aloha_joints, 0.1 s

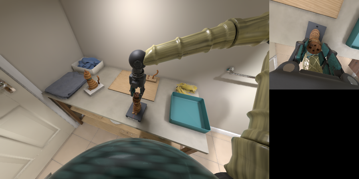R joints 122 29 70 128 111 71 109, 507 16 224, 0 0 -100, -32 -95 0, 43. Torso joints 607. Base. Head 4 46. Camera 130 5 656, 69 5 -72, 7 -100 0
[2.138, 0.505, 1.220, 2.230, 1.942, 1.239, 1.905, 0.38, 0.607, 0.000, 0.000, 0.000, 0.071, 0.811]

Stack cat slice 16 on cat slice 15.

[2.132, 0.504, 1.213, 2.233, 1.932, 1.231, 1.908, 0.30, 0.607, 0.000, 0.000, 0.000, 0.070, 0.811]
